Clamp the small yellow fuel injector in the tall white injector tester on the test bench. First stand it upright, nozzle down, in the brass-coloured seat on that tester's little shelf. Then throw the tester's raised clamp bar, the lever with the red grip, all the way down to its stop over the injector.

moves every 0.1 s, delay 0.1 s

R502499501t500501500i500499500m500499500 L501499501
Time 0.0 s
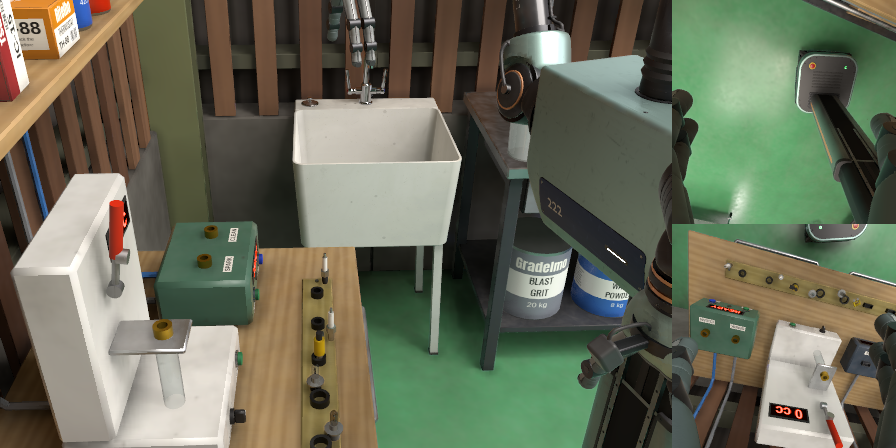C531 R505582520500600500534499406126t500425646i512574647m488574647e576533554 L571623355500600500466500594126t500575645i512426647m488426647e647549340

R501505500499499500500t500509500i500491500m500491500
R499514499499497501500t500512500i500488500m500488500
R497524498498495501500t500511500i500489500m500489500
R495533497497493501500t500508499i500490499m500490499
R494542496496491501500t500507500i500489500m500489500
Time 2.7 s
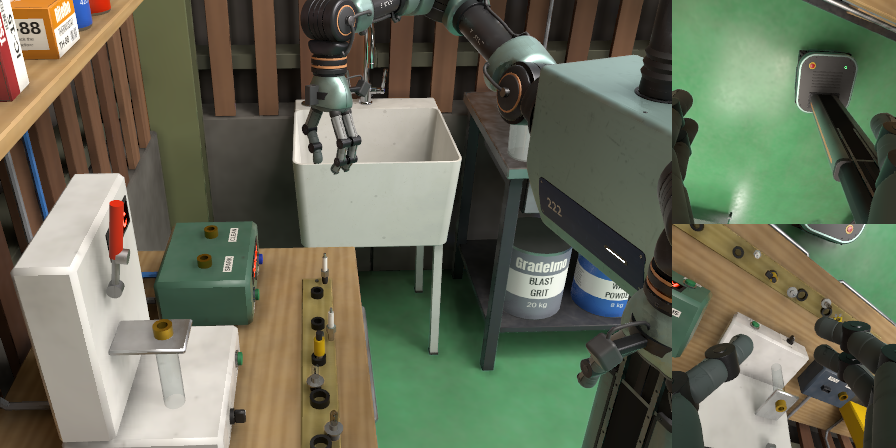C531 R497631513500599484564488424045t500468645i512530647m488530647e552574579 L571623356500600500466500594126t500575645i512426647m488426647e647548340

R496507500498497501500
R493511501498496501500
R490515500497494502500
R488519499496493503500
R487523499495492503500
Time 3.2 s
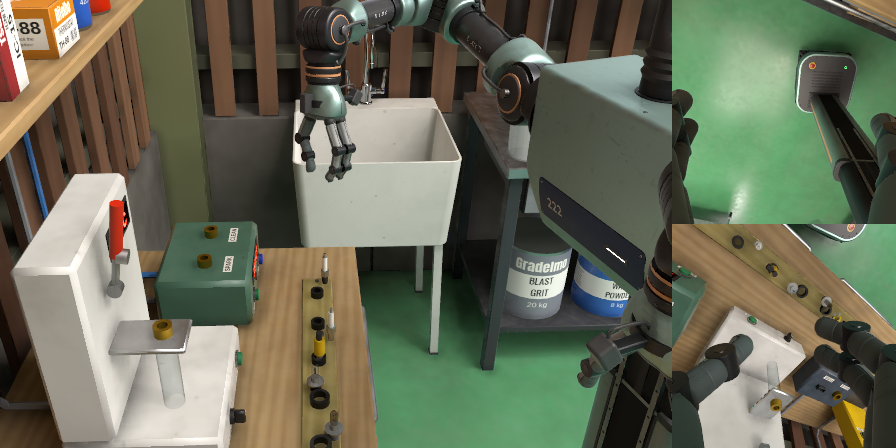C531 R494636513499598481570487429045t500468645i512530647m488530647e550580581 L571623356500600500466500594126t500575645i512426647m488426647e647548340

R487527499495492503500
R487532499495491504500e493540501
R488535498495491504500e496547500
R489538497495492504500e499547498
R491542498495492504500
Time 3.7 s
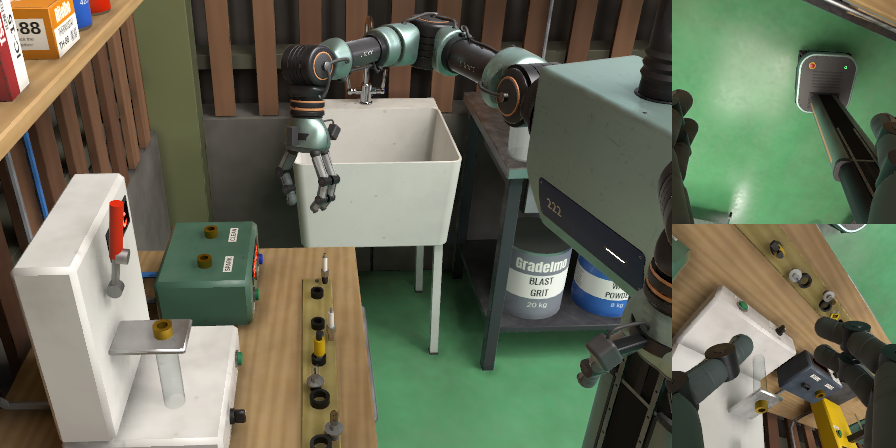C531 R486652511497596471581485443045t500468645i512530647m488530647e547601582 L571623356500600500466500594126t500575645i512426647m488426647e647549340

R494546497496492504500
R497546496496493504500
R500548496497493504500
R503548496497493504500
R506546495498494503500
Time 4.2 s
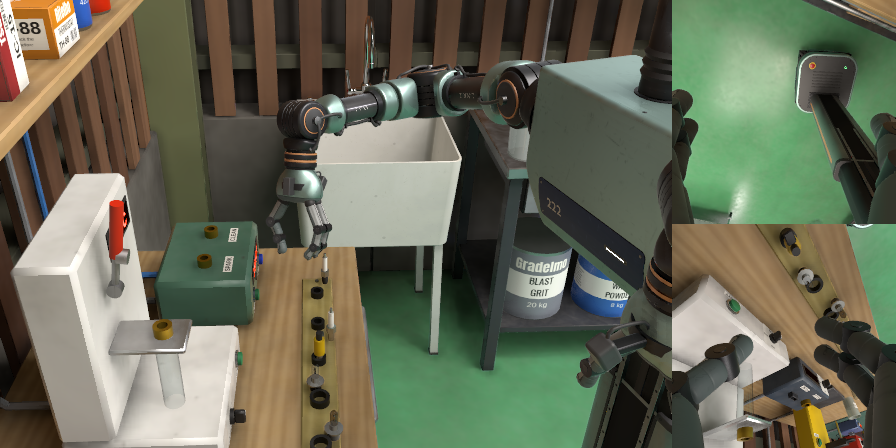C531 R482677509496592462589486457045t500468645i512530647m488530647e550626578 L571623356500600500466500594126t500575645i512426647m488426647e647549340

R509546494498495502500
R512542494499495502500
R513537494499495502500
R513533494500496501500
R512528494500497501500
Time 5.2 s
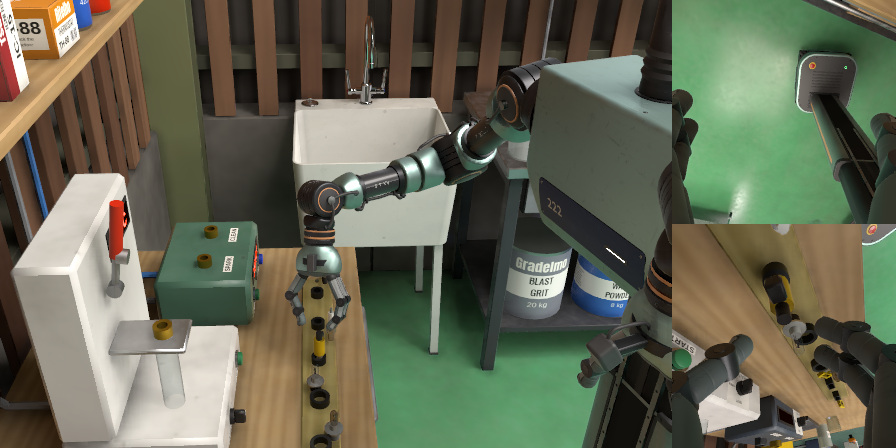C531 R491712504498591458595489471045t500468645i512530647m488530647e563654565 L571623356500600500466500594126t500575645i512426647m488426647e647548340

hold
R501500500i500499500m500499500
R502508500t500505500i500495500m500495500
R502517500
R502523500i500495500m500495500
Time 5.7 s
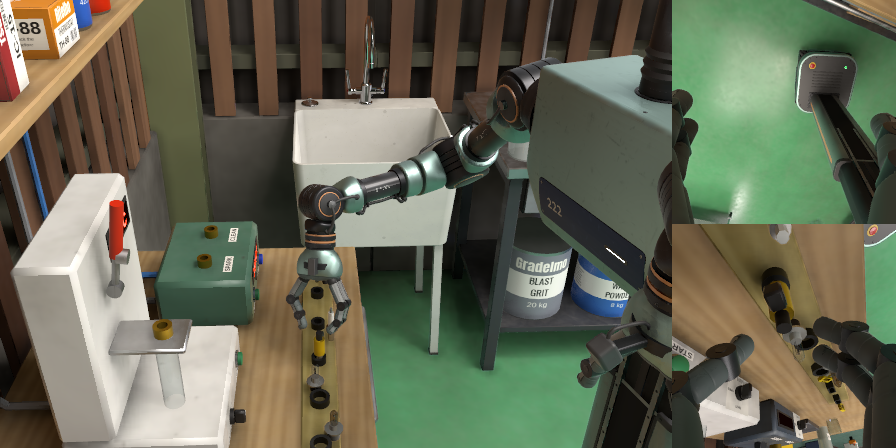C531 R492715504498591458595489471041t500470645i512528647m488528647e564655564 L571623356500600500466500594126t500575645i512426647m488426647e647548340

R501524500t500501500i500499500m500499500
R501518500t500508498i500494498m500494498
R501512500t500502500i500499500m500499500
R501505500t500506499i500495499m500495499
R501501500t500498501i500501501m500501501
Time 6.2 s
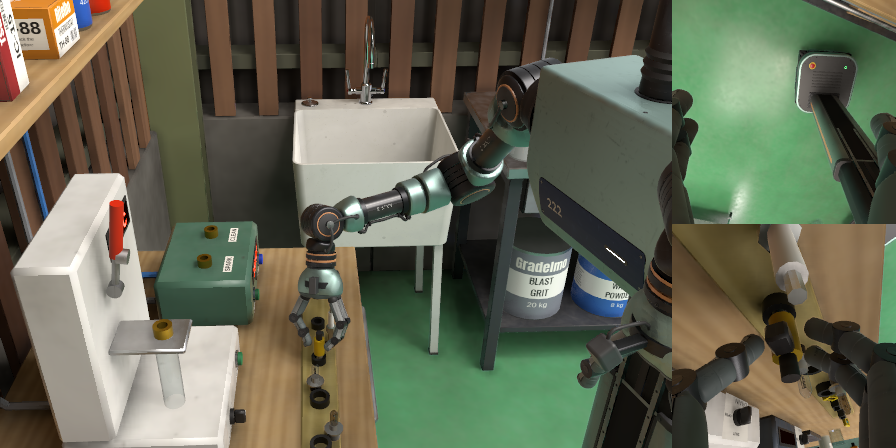C531 R492725504498591458595489471030t500476645i512523646m488523646e567661558 L571623356500600500466500594126t500575645i512426647m488426647e647548340

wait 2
Rt500503500i500497500m500497500
Rt500504500i500495500m500495500
Rt500504500
Rt500504500i500495500m500495500
Rt500504500i500495500m500495500
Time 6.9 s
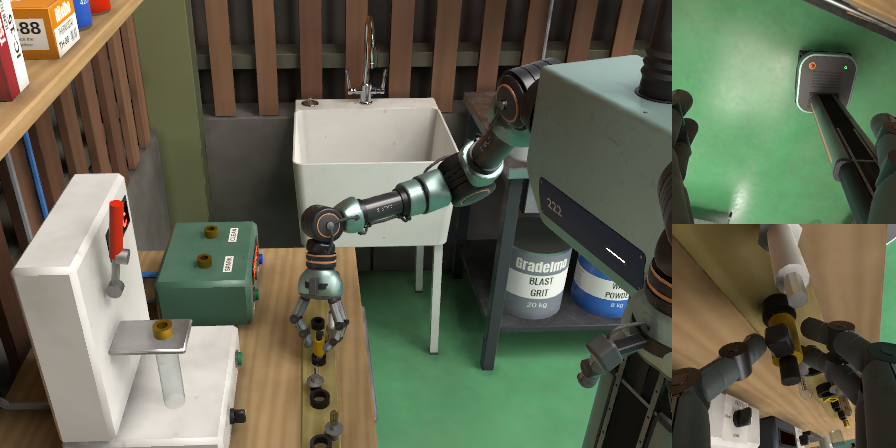C531 R492725504498591458595489470024t500479645i512520646m488520646e567662557 L571623356500600500466500594126t500575645i512426647m488426647e647548340

Rt500504500i500495500m500495500
Rt500504500i500495500m500495500
Rt500499500i500495500m500495500
Rt500502499i500498499m500498499
Rt500507497i500496498m500496498
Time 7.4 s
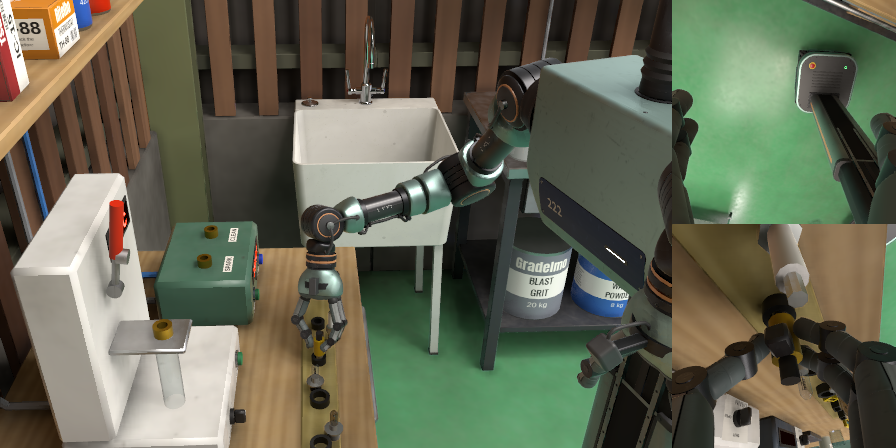C531 R492725504498591458595489470015t500482646i512514647m488514647e567662557 L571623356500600500466500594126t500575645i512426647m488426647e647548340

Rt500512495i500494497m500495497
Rm500494497
Ri500493497
Rt500509497i500492497m500493498
hold
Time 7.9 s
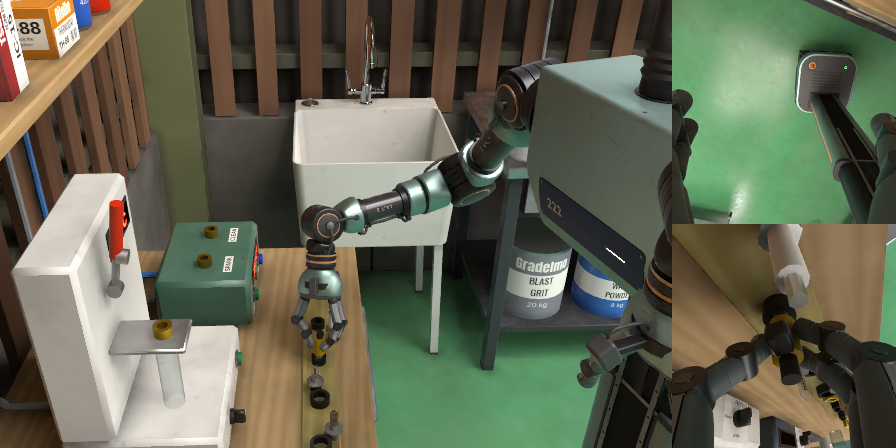C531 R492725504498591458595489470013t500484644i512514646m488513646e567662557 L571623356500600500466500594126t500575645i512426647m488426647e647548340

hold
R501493500
R500485500
R500477500
R498471499
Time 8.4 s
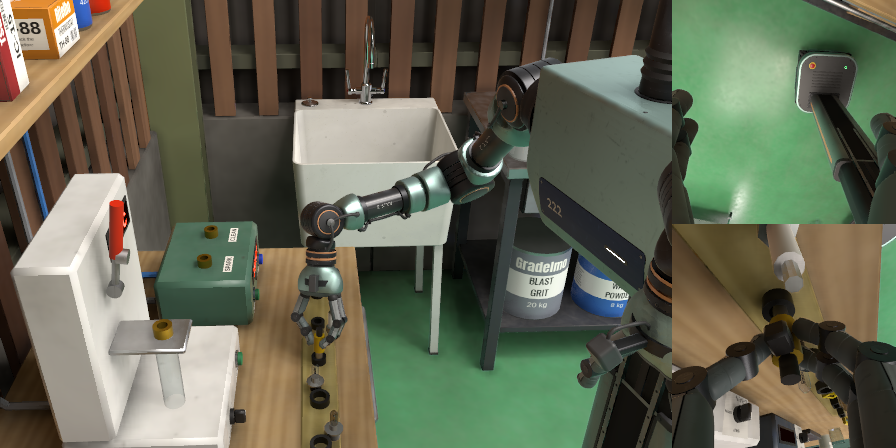C531 R492722504498591458595489470013t500484645i512514646m488513646e566660559 L571623356500600500466500594126t500575645i512426647m488426647e647548340

R493465494
R486460489500501500500
R480458484501501499500
R474459480501501500500
R471462477500502500500
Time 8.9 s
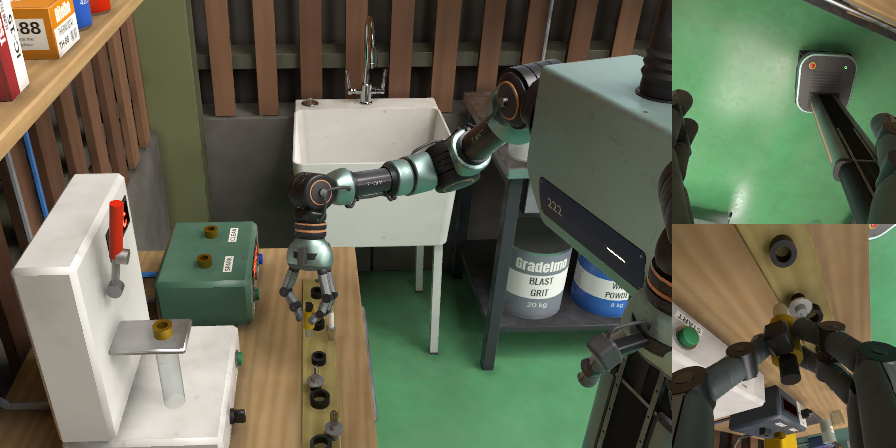C531 R486704499498591459595489469013t500484645i512514646m488513646e558657560 L571623356500600500466500594126t500575645i512426647m488426647e647548340

R468463475500503500500
R468466474
R468467474501502501500
R468466474501503501500
R468467474501503501500
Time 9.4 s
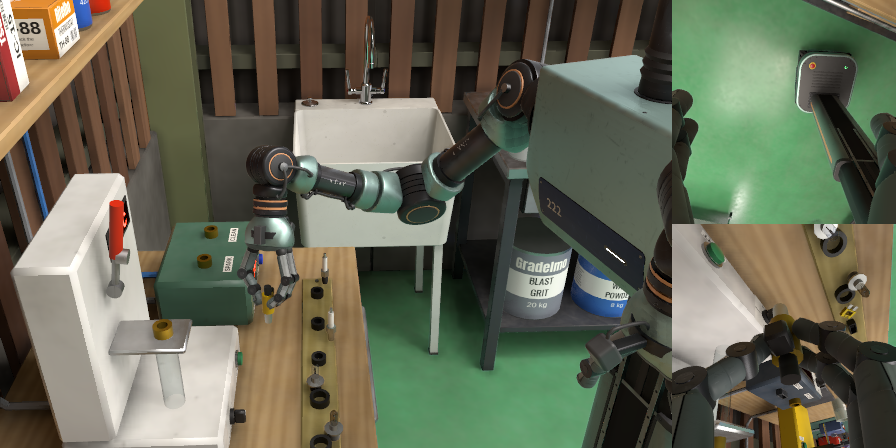C531 R468685486496591460593489466013t500484645i512514646m488513646e539662537 L571623356500600500466500594126t500575645i512426647m488426647e647548340

R466467473501502501500
R466469473501502500500
R465471473502503500500
R464475473502503500500
R467481476502502500500
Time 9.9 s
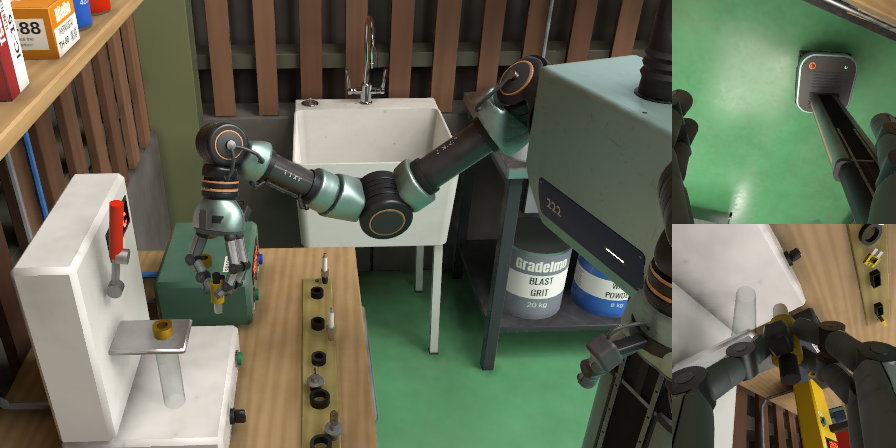C531 R449668471494592462592490462012t500484645i512514646m488513646e520652512 L571623355500600500466500594126t500575645i512426647m488426647e648549340

R470487479503502500500
R475494484503502500500
R480498487502501500500
R486500492
R491500496501501501500
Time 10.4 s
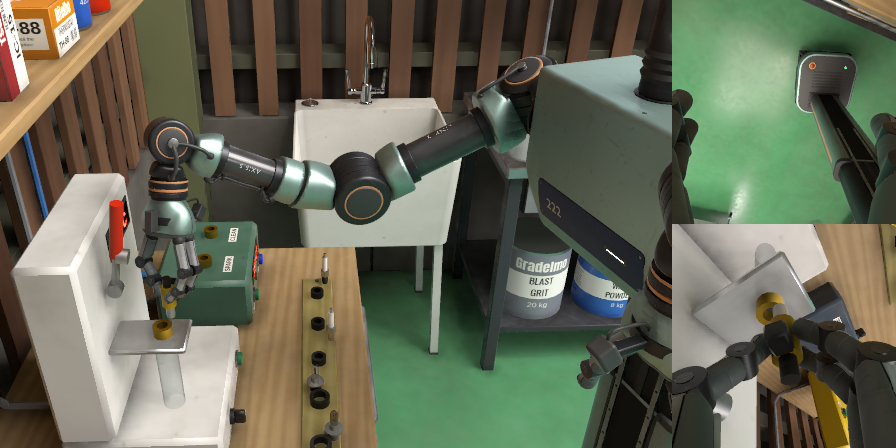C531 R434663459495594467591490459012t500484645i512514646m488513646e510635497 L571623355500600500466500594126t500575645i512426647m488426647e648549340

hold
R500500500
hold
hold
hold
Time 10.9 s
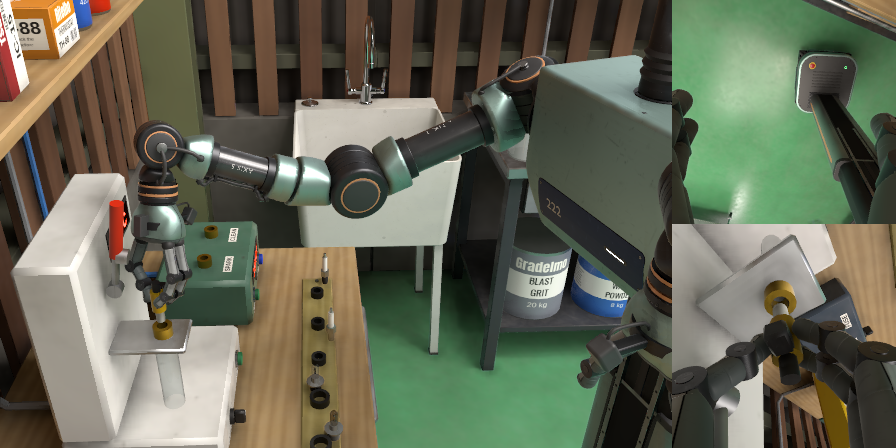C531 R431663458494594468590491458012t500484645i512514646m488513646e509632495 L571623355500600500466500594126t500575645i512426647m488426647e648549340

R502500501499500500500
R503502502497500501500
R502504502
R502505501499500500500
R501504500
R501505500
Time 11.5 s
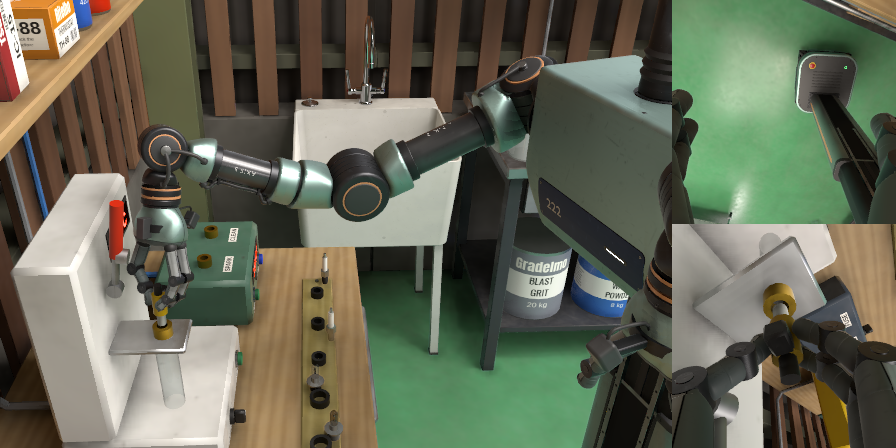C531 R431665458493594465590491458012t500484645i512514646m488513646e509634497 L571623356500600500466500594126t500575645i512426647m488426647e648549340

R501505501
R502505501
R502505501
R501504501
R501505501
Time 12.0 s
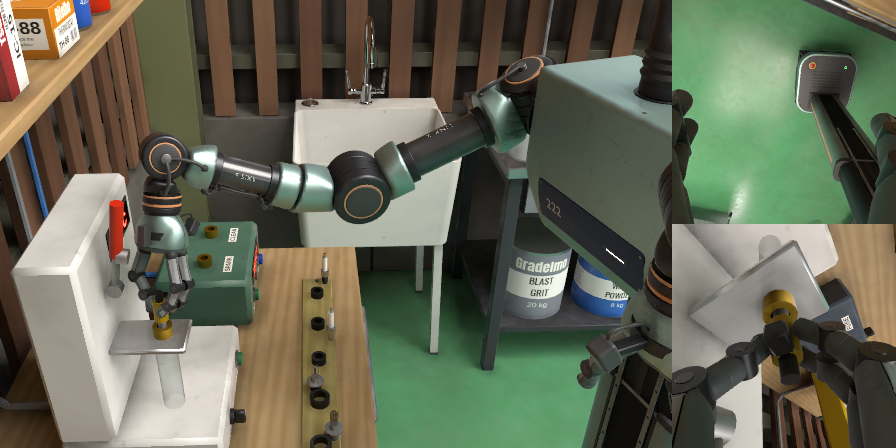C531 R431668458494594465590491458012t500484645i512514646m488513646e510635497 L571623355500600500466500594126t500575645i512426647m488426647e648549340

R501505501
R501504501
R501499501
hold
R501499501
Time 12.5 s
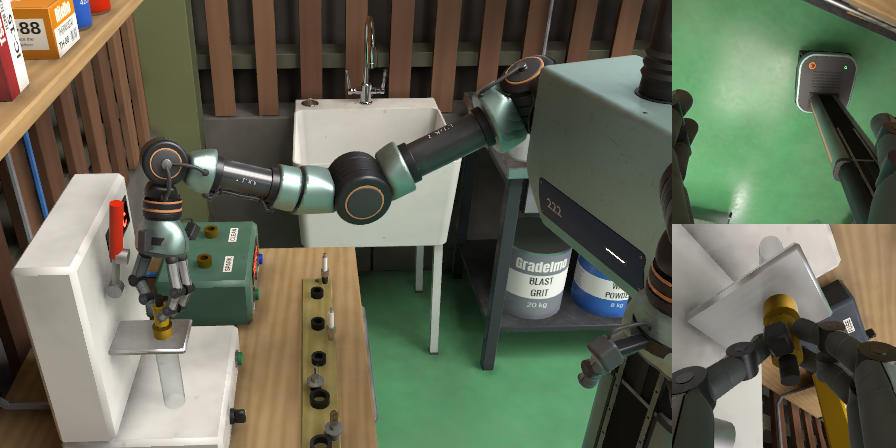C531 R431670458493594465590491458012t500484645i512514646m488513646e510635497 L571623355500600500466500594126t500575645i512426647m488426647e648549340

hold
hold
hold
Rt500508498m500495498
Rt500504499i500497499m500498499
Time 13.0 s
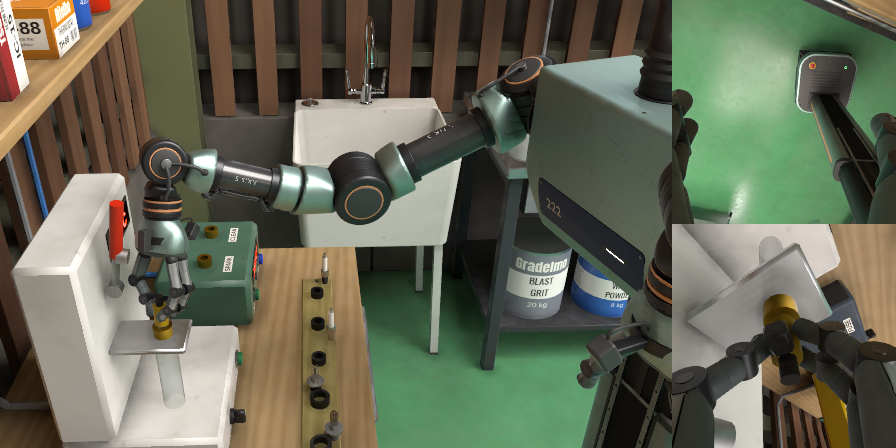C531 R431670458494594465590491458012t500484645i512514646m488513646e510635497 L571623355500600500466500594126t500575645i512426647m488426647e648549340

Rt500499500i500501500m500501500
Rt500498500i500502500m500502500
Rt500497500i500503500m500503500
Rt500496500i500504500m500504500
Rt500490500i500510500m500511500
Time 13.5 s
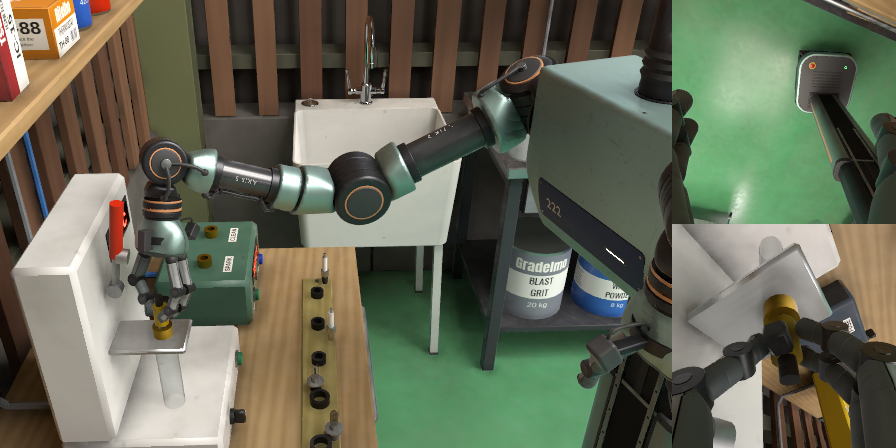C531 R431670458494594465590491458018t500481645i512517646m488516646e510635497 L571623355500600500466500594126t500575645i512426647m488426647e648549340

Rt500490500i500512500m500512500
Rm500510500
Rm500506500
hold
hold
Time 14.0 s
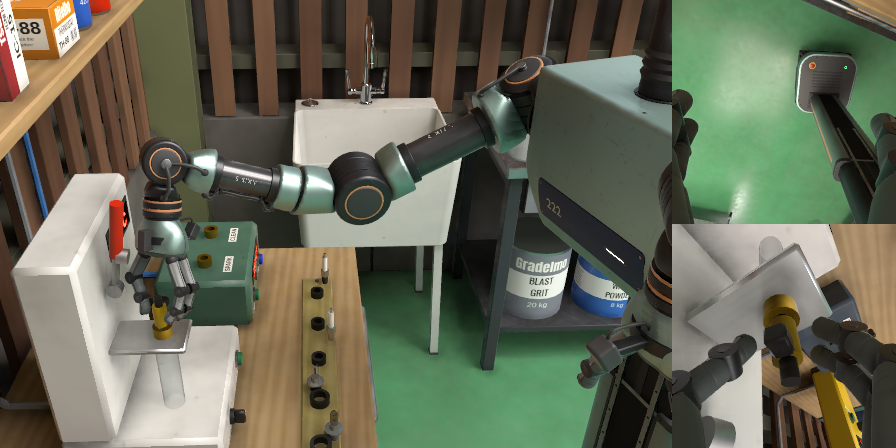C531 R431670458494594465590491458041t500471645i512529646m488528646e510635497 L571623355500600500466500594126t500575645i512426647m488426647e648549340

hold
R502493501
R502485502
R503478501500500501500
R506473500499500502500
R510466499498499505500
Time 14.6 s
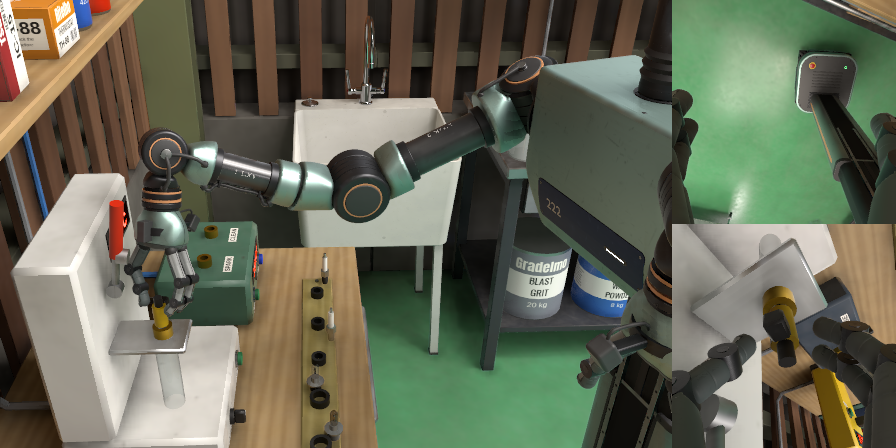C531 R432665458493594465590491458041t500470645i512529646m488529646e510634497 L571623355500600500466500594126t500575645i512426647m488426647e648549340

R514462499497498507500
R512458496497498508500
R507453495496498510500
R504451494495498511500
R502452494495499512500
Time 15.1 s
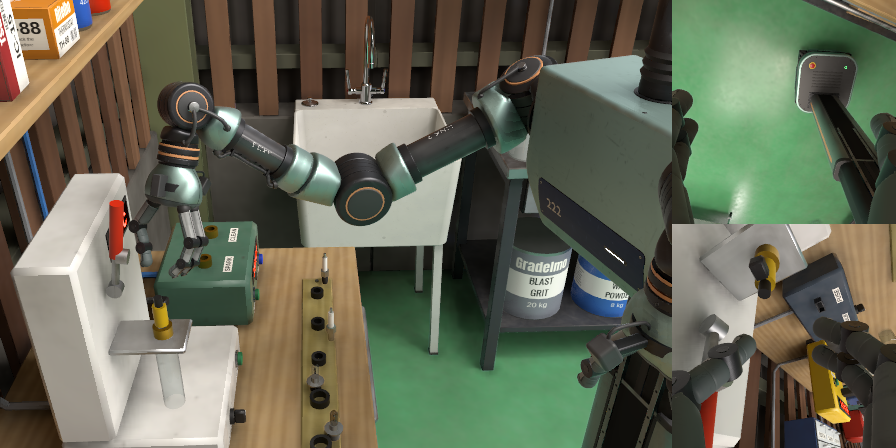C531 R436644456482590460592501461041t500470645i512529646m488529646e510636497 L571623356500600500466500594126t500575645i512426647m488426647e648549340

R503453496496499511500
R502454499497499511500
R491457501499499510500
R479468502500499508500
R471488502501499506500
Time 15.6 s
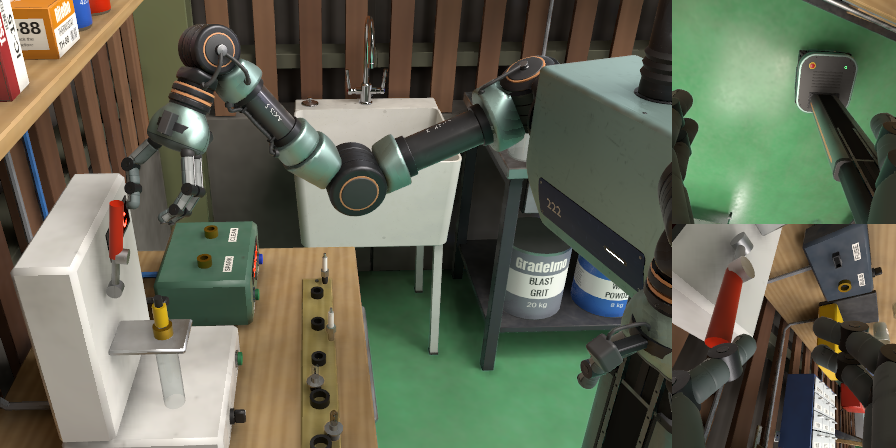C531 R435619454465582454591518462041t500470645i512529646m488529646e507629496 L571623355500600500466500594126t500575645i512426647m488426647e648549340

R472509503502500504500
R481520503501500503500
R490522502
R497518502500500501500
R500513502
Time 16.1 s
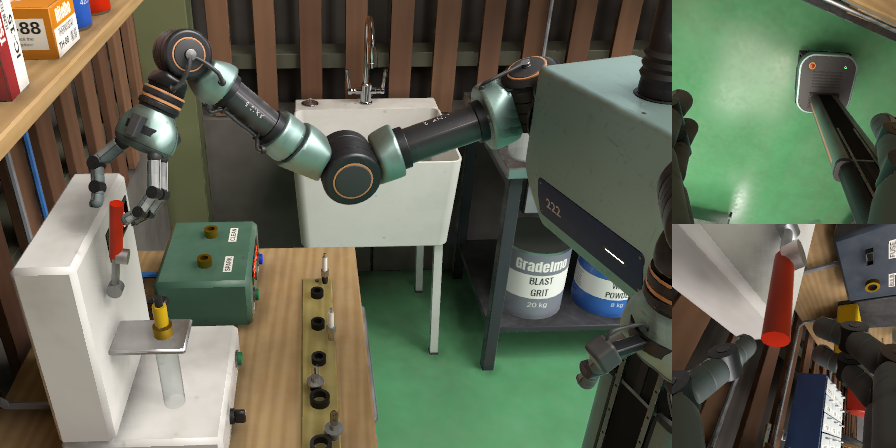C531 R422623454460580455590525463041t500470645i512529646m488529646e506626496 L571623355500600500466500594126t500575645i512426647m488426647e648549340

R501506501
hold
hold
hold
R506500501
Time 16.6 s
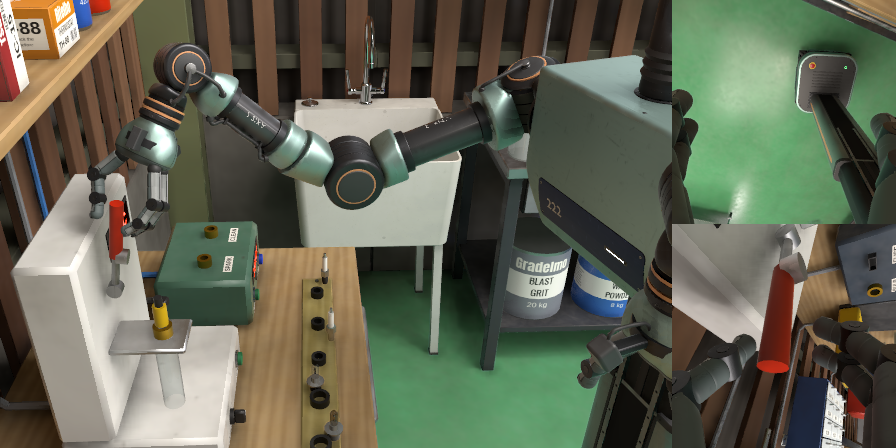C531 R422626454459580456590525463041t500470645i512529646m488529646e507628497 L571623355500600500466500594126t500575645i512426647m488426647e648549340

R511500501
R516501502
R521501502
R526504502
R530507502t500501500
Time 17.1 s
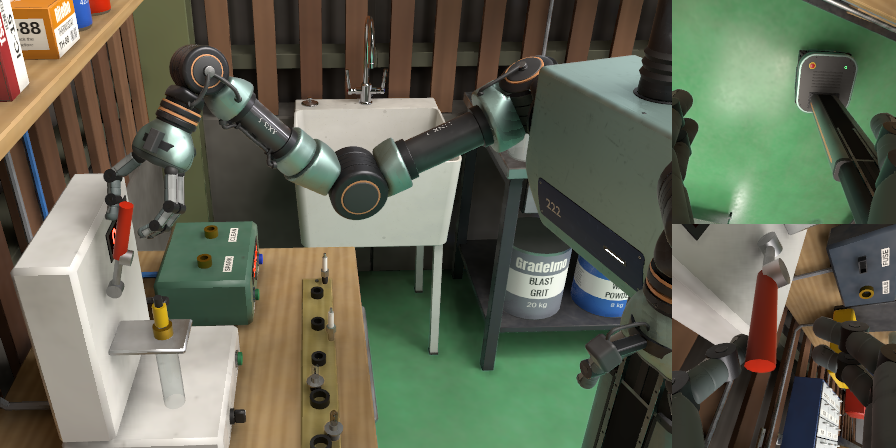C531 R429627455459580456589526463043t500469645i512529646m488529646e509633497 L571623355500600500466500594126t500575645i512426647m488426647e648549340

R533511502t500502500
R533515502
R532520502t500503500
R529523502
R526527501t500503500
